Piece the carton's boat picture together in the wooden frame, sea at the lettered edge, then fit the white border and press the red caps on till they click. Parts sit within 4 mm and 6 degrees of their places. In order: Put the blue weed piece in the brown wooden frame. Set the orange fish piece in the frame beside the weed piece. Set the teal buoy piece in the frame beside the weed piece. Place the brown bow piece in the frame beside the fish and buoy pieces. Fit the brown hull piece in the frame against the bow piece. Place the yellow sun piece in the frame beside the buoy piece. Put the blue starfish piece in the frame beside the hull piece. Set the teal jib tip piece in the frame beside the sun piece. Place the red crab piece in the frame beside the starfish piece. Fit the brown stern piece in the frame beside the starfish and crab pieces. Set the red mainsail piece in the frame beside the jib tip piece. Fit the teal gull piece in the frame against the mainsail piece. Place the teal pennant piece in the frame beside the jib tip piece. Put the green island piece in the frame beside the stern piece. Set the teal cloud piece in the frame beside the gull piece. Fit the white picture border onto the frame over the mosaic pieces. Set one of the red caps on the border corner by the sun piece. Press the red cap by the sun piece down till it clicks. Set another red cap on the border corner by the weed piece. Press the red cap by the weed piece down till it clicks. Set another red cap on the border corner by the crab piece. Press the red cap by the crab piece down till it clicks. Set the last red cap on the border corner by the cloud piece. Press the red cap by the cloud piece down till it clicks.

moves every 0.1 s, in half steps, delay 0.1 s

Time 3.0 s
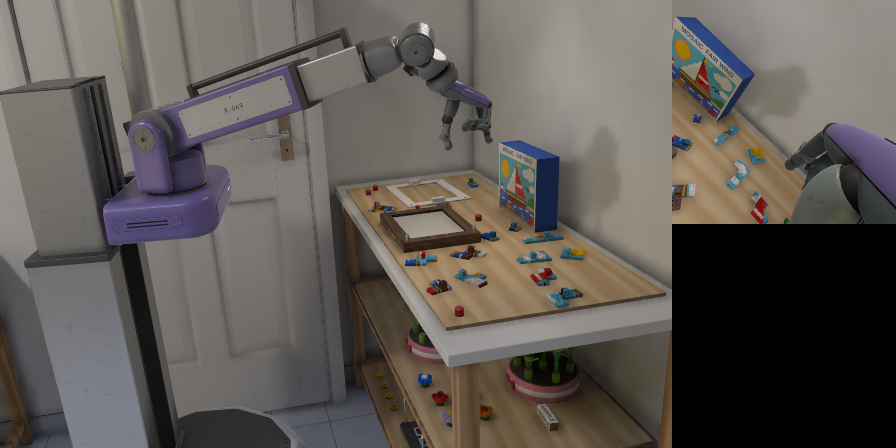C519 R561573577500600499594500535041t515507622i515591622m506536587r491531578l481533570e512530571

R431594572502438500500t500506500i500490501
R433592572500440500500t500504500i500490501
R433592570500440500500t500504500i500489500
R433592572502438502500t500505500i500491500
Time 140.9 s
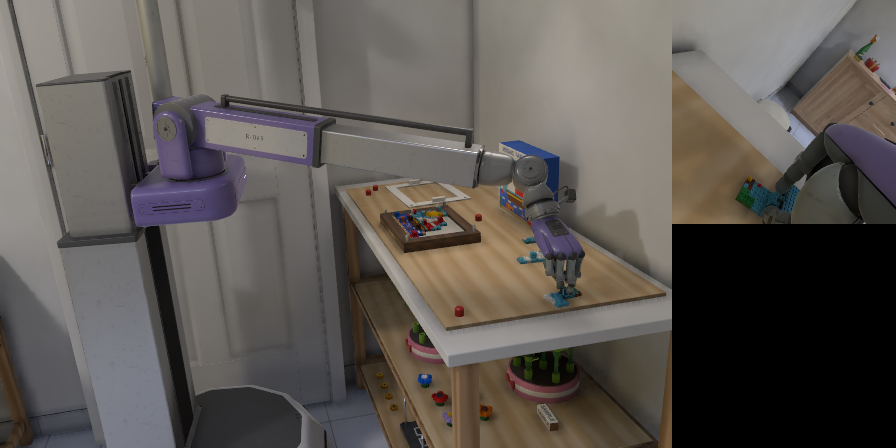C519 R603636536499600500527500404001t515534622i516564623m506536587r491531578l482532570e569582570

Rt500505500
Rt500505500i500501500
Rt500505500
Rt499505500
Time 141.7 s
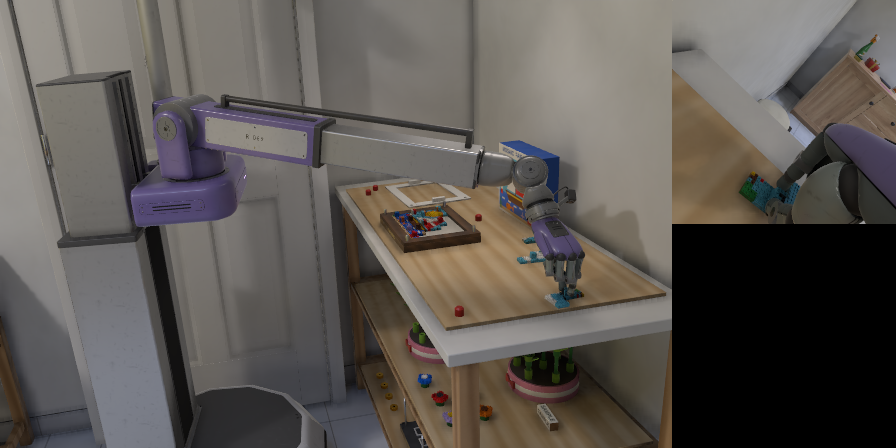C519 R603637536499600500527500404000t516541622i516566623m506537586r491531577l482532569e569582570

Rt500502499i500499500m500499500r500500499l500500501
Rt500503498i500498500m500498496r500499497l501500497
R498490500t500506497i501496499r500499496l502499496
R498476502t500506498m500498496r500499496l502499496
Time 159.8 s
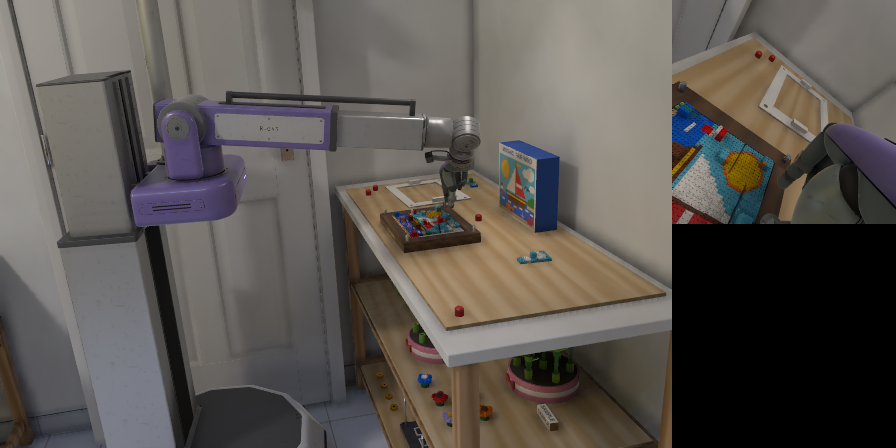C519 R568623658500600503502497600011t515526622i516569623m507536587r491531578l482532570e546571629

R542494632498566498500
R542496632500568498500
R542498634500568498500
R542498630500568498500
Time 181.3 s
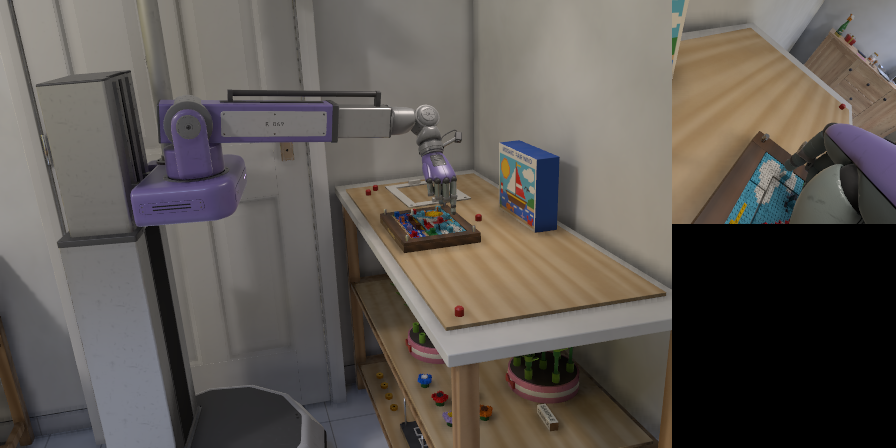C519 R563624645502600503517503402042t515505620i515588621m506536587r492531578l482532570e529570666

R506500633508496503500t500509489i501490487
R506500633508496503500t501508493i501490493
R504500633508496505500t501509495i501490497
R505502635508496505500t501505497i501498499
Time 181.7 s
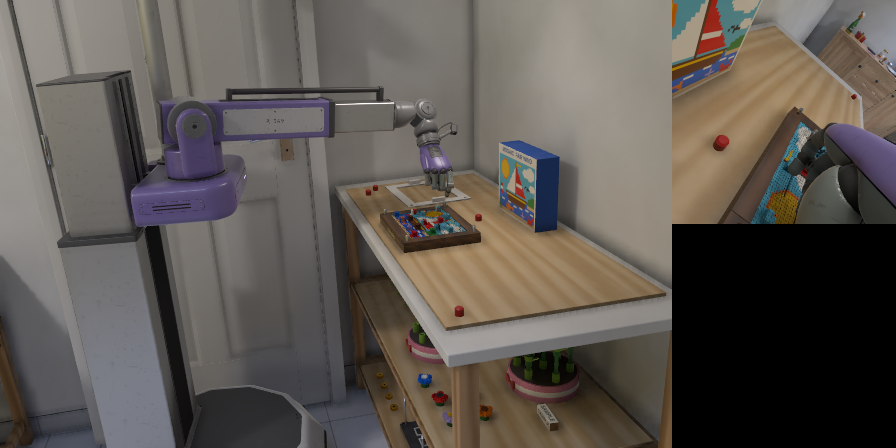C519 R564624671500600507520506402023t516518607i516575606m506536587r492531578l482532570e532570687

R504508631508496503500t500504498i500497500
R505522617508496503500t500502500i500499500
R503534599t500502500i500496499m500499498r500499497l501500499
R502540562i500499500m499500500r500500499l500500501
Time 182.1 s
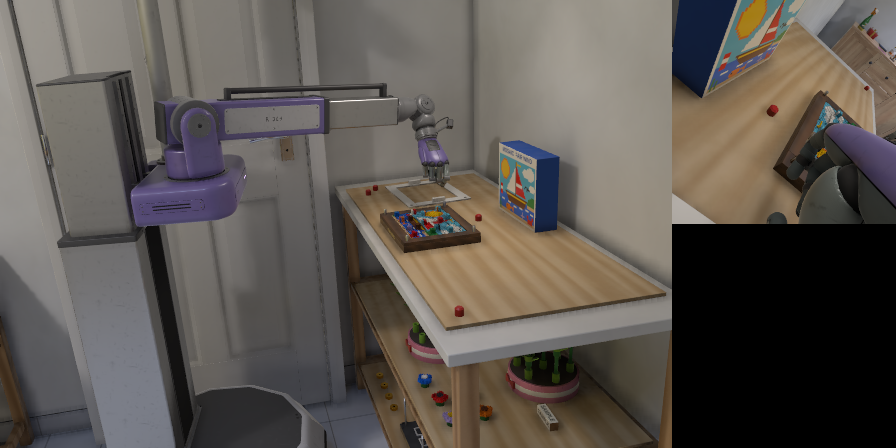C519 R565627697498599511522511403016t517523605i517572605m506536587r492531578l482532570e535572707

R499534528i500499500m499500500l500500501
R499520506t500502499i500498499m500500498r500500498l501500499
Rt500501499i500499500m500500501r499500500l500500501
R498498498502500500500i500501500
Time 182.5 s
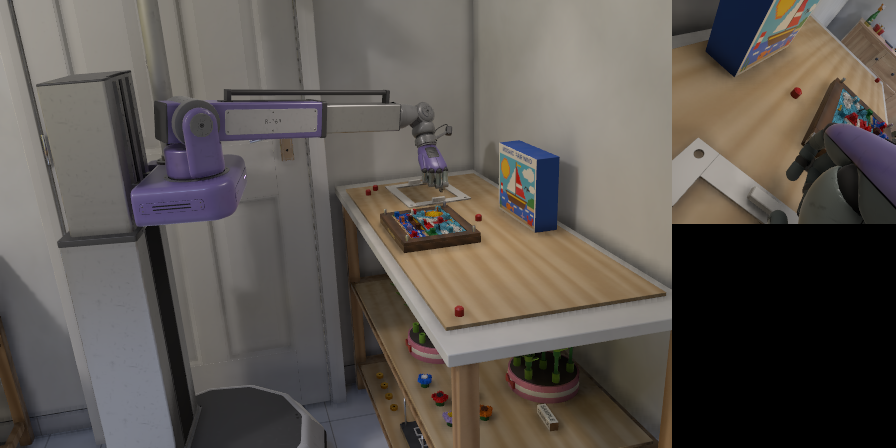C519 R566633703498599511522511403014t517524604i517570605m506536586r492531577l482532570e536577710

Ri500501501r500500501
hold
R500508496
R501526494
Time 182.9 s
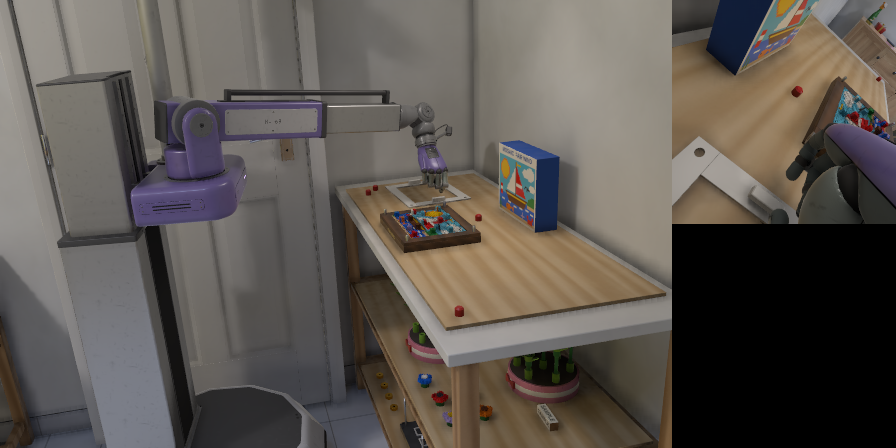C519 R566633703497599512522512403013t517525604i517571606m506536587r491531578l481532571e536577710

R501536494
R500534496
R498526498
R498518498
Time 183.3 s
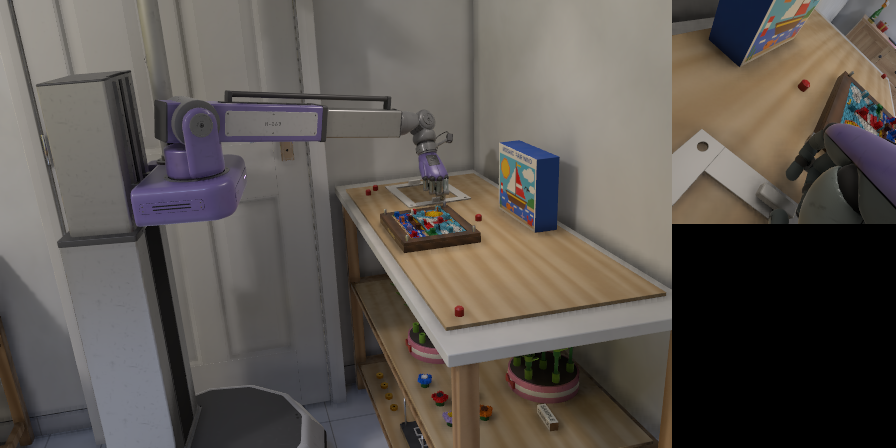C519 R566640702497599512522512403013t517525604i517571606m506536587r491531578l481532571e536583709

R498512500
hold
R498502498
hold
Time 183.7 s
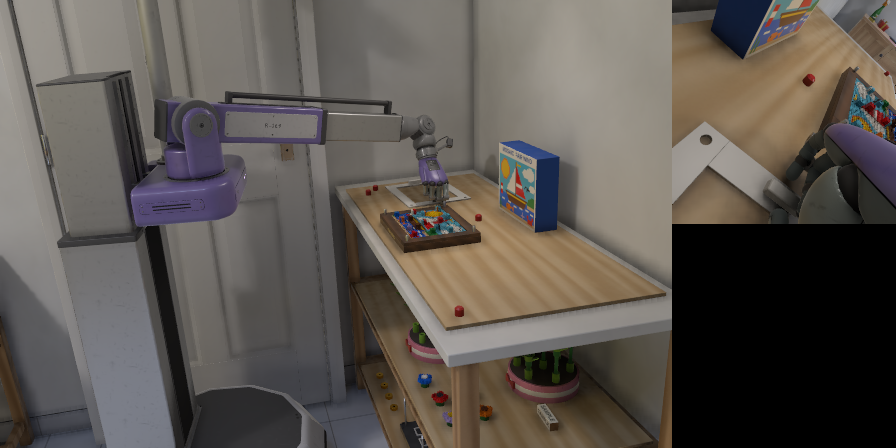C519 R566642702498599512522512403013t517525604i518570605m506536587r491531578l481532571e536584709

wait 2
Rt501503500i500497500
Rt501505500i500495500
R498500500
Rt500503500i500495500
Rt500502500i501495499
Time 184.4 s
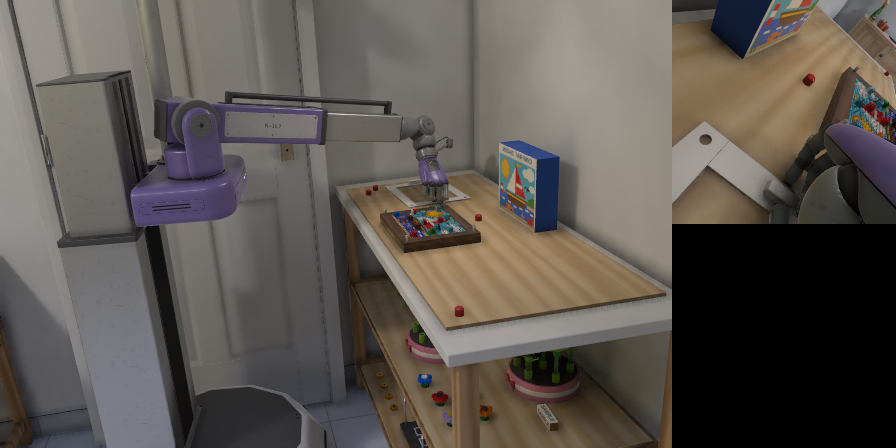C519 R566643702498599512522512403007t518529604i518566605m506536587r491531578l481532571e536585709

Rt500502500i501495499
Rt500502500i500499500
Rt500499500i500499500
Rt500502499i500496498m500500498r500499497l501500498
R500500498t501503498i501495497m501498496r500499496l502499497
Rt500505498i501494497m501498496r500499496l502499496
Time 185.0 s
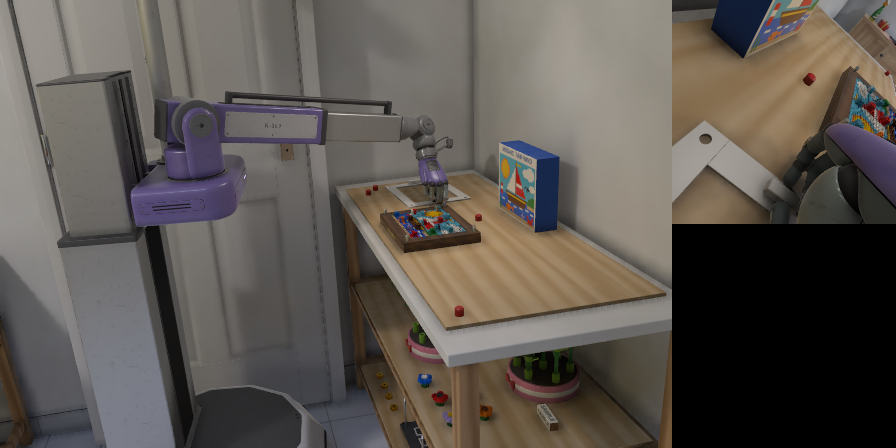C519 R566643702497599512522512403002t518531604i518561604m506536586r491531577l482532569e536585709

Rt500505498m500498496r500499496l502499496
R498500498t500505498i501494498m500498496r500499496l502500496
Rt500506497m500498496r500499496l501500497
Ri501492497m500499496r500499496l501500497
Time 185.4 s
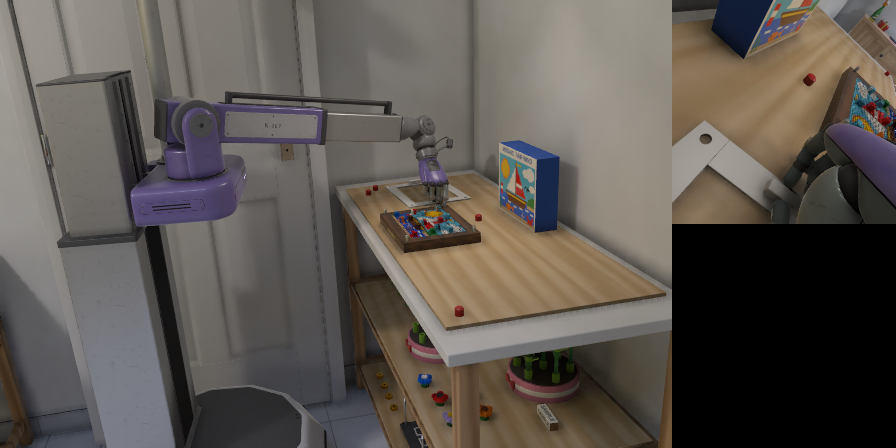C519 R566643702498599512522512403000t518532604i519561604m507533581r492530573l483531564e536585709

Rt500506496i501492496m500499496r500499496l501500497
hold
Rm500499496r500499496l500500497
hold
Ri502491496m500500497r500500496l500500498
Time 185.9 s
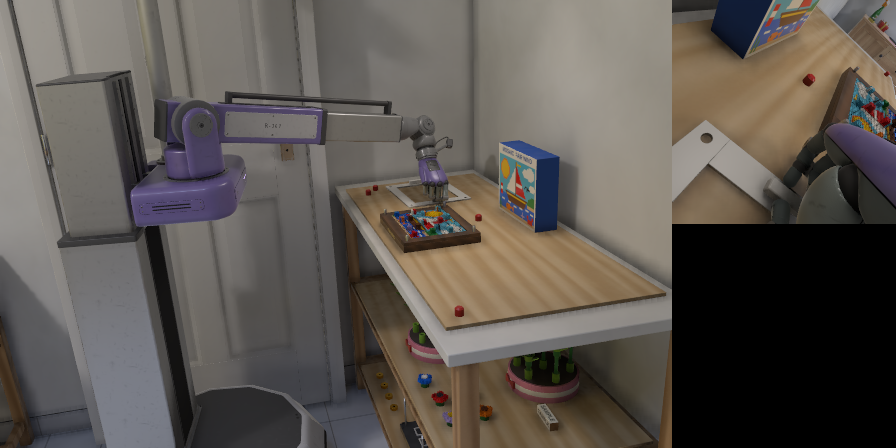C519 R566643702498599511522512403000t518533604i518561604m507531574r492528567l483530559e536585709

R498498500
R498492500t500506496m500501498r500500497l501501499
R500480500
R500470498m500501498r500501497
R498464498
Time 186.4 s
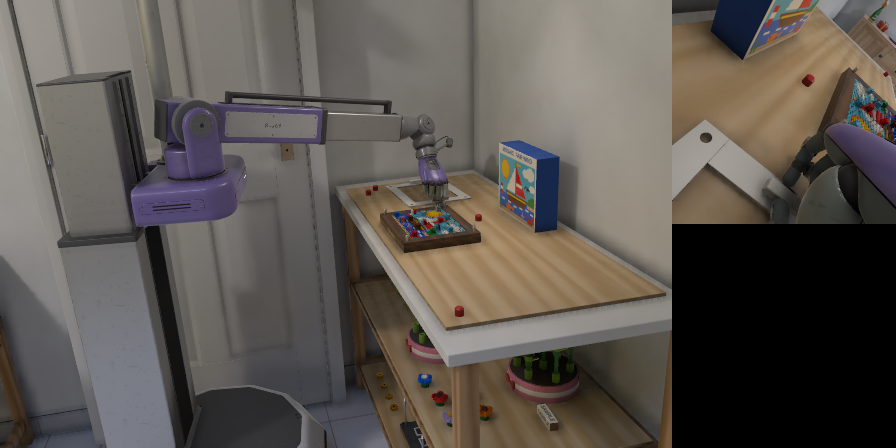C519 R566641703497599511522512403000t518533604i519561604m507532572r492528565l483531557e536584710

R498462498
R498464498
R498472498
R498484498502500500500
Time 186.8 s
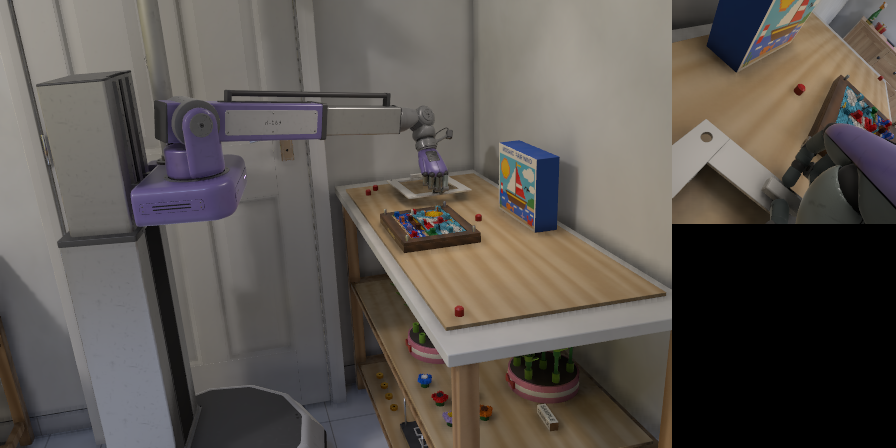C519 R566634702498599511522512403000t519533605i519561604m507533571r492529564l483531556e536577709

hold
hold
R499486494
R498476484
